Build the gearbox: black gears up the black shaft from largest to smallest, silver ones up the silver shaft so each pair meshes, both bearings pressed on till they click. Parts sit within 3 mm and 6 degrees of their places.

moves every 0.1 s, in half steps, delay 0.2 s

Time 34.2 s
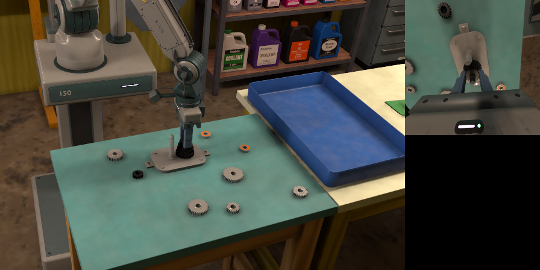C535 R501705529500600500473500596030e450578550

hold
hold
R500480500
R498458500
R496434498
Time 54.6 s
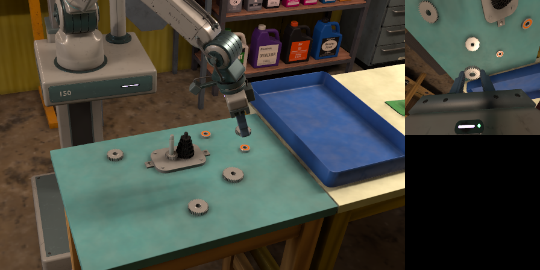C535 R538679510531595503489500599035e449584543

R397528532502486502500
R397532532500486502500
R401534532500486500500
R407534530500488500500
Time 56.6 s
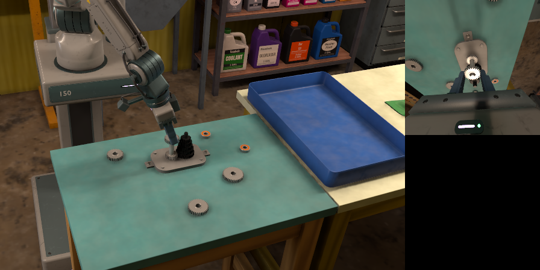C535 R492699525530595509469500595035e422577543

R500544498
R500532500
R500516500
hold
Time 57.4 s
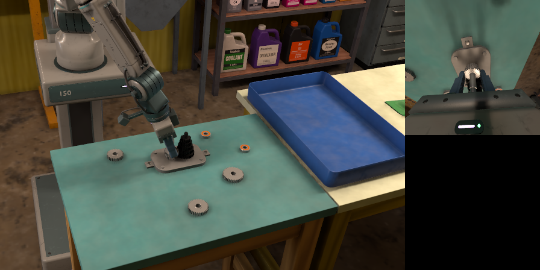C535 R492710525530595509469500595035e426583537

R500498500
hold
hold
hold
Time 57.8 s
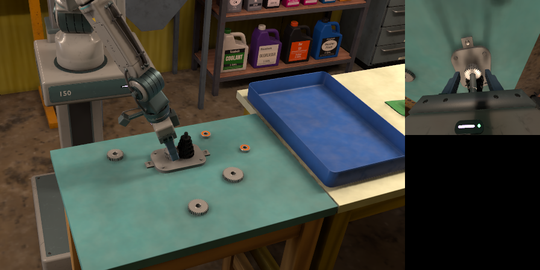C535 R492710525529595509469500595058e427583537

R500478500
R498452500
R490428500500500502500
R478420500498500506500
R444452503496500512500
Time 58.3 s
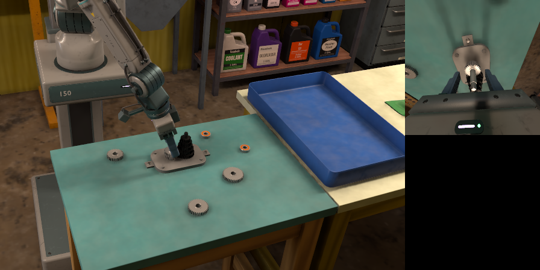C535 R492705525529595509469500595058e425580540

R410498507496500518500
R394532504494500522500
R394546504494500524500
R400550506494500524500
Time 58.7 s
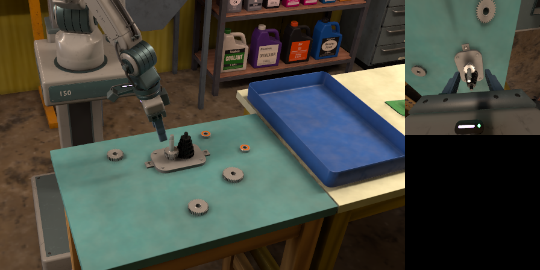C535 R481696526521597507469500595058e419571549

R408550504494500522500
R428542503494500516500
R452530503496500512500
R474516502
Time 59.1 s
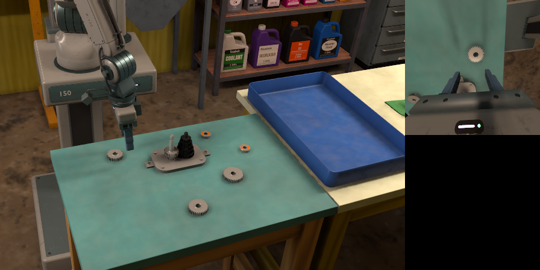C535 R459706526505600502469500595058e423570551

hold
hold
hold
R500516500
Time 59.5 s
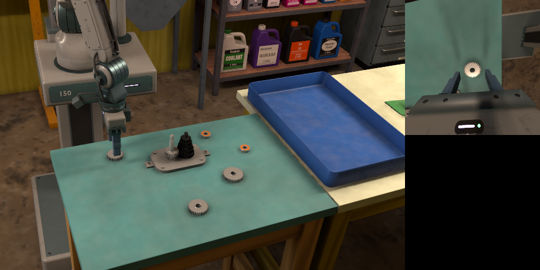C535 R453710527500600500469500595058e426571550

R500532500
R500538498
R500530498
R500518500
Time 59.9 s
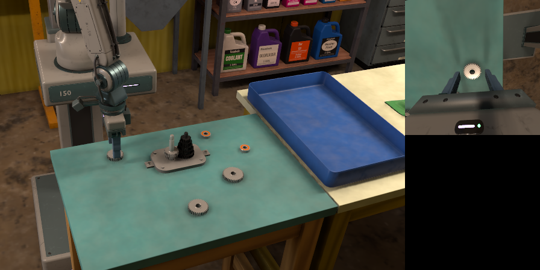C535 R453713527500600500469500595058e428573548

hold
hold
R500498502500500500460
R500498502500500500460
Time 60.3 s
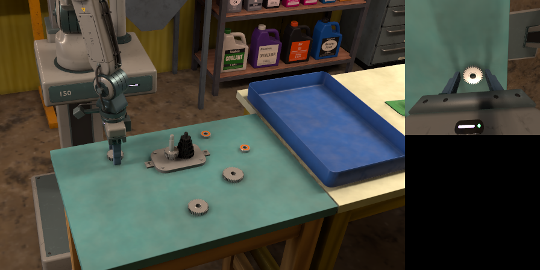C535 R453718526500600500469500595058e431576545

R500500500500500500460
R500500500500500500490
R500500500500500500490
R500500500500500500490
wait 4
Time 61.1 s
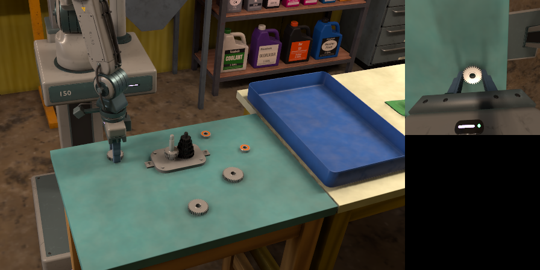C535 R453717527500600500469500595042e431576545

R500478500
R502454500
R514430498
R532418497
R556420497
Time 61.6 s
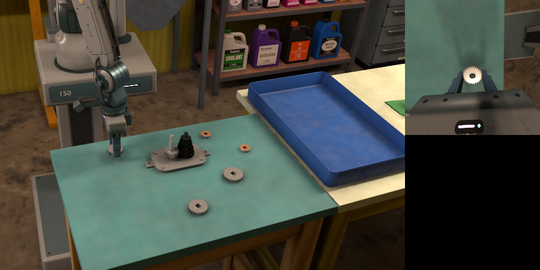C535 R453711527500600500469500595042e428573548

R574430497
R590450495
R598466496
R602484496
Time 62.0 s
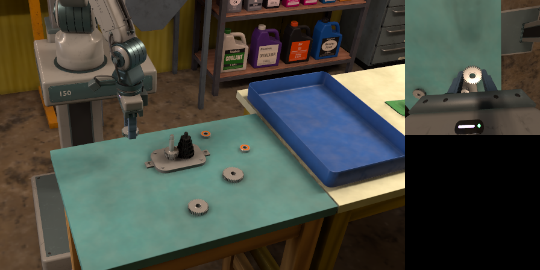C535 R466695526500600500469500595042e425566558

R596496496
R576506495
R552508497
R526504498
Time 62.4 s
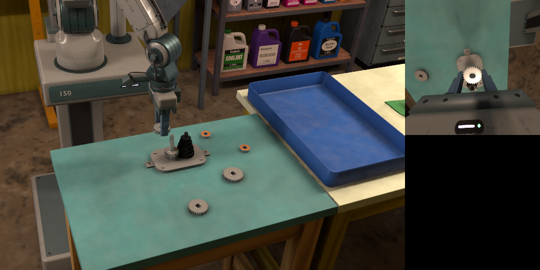C535 R487692525500600500469500595042e434569556

hold
hold
hold
hold
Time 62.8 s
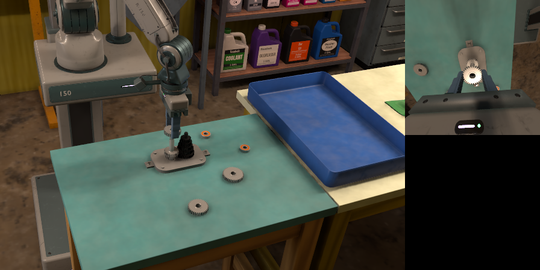C535 R492693525500600500469500595042e439571554

R500504500
R498510500
R498514500
R500516500
R500516500
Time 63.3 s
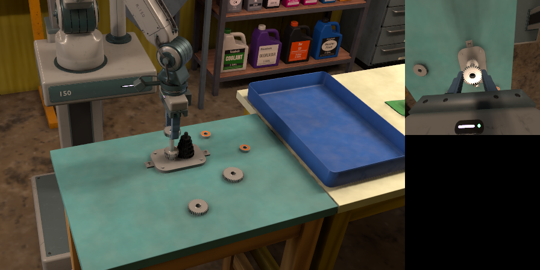C535 R492694525500600500469500595042e439572553

R500518500
R500518500
R500520500
R500530500
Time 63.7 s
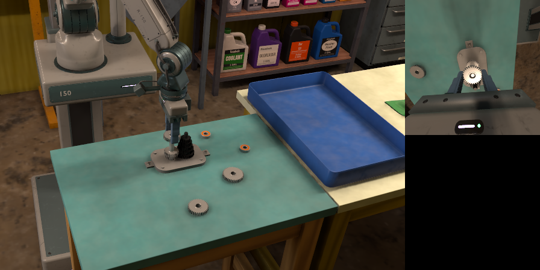C535 R492698525500600500469500595042e441573552

R498538500
R498536500
R500526500
R500514500
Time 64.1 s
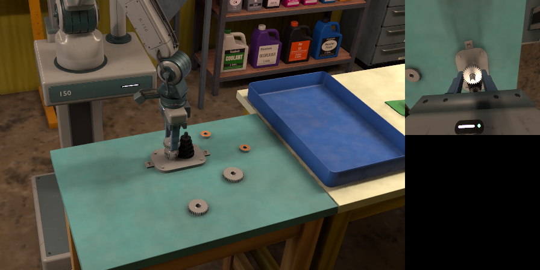C535 R492704525500600500469500595042e443577549

hold
hold
R500502500500500500523
hold
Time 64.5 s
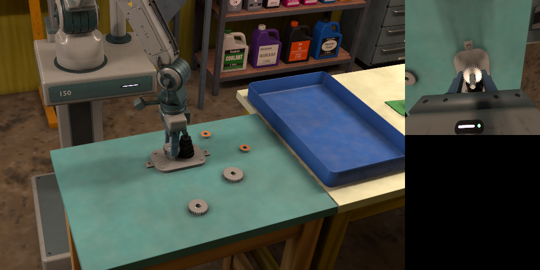C535 R492708525500600500469500595042e445578547

hold
hold
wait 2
R498480500
R500456500
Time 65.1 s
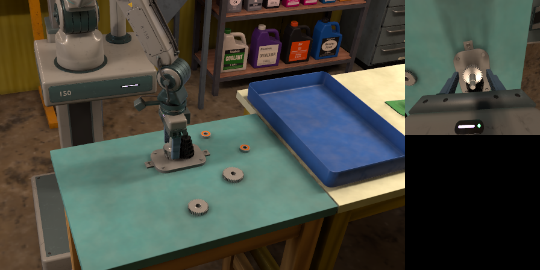C535 R492708525500600500469500595065e445579547

R500432500
R502420494
R513430468
R525452438
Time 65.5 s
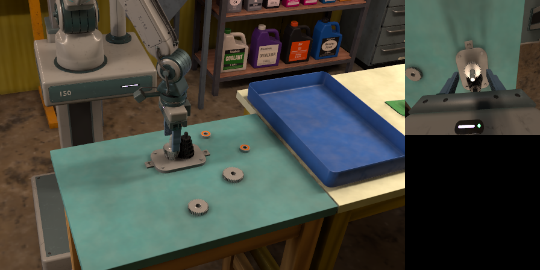C535 R492700525500600500469500595065e442574551

R533488419
R535516413e517554442
R535534413e523564438
R535542415e529570442
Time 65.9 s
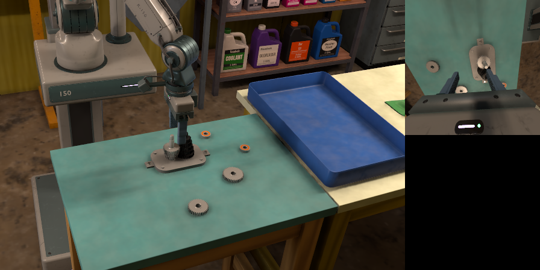C535 R496689516500600500469500595065e439575549

R533548417e531572447
R533550419e533576451
R531552425e533578457
R529550432498502500500e529578462
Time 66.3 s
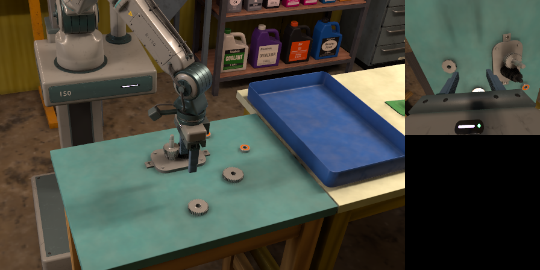C535 R503696497500600501469499595065e445590537

R521540446e524564472
R515528462
R506514480
hold
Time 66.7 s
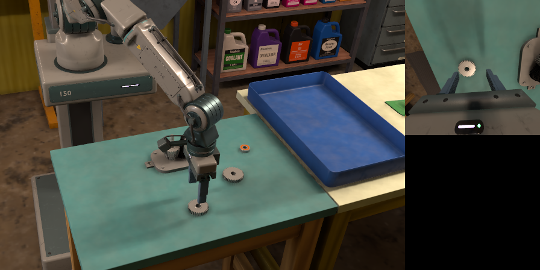C535 R510708481499600500469499595065e451606529

hold
hold
hold
R502516500
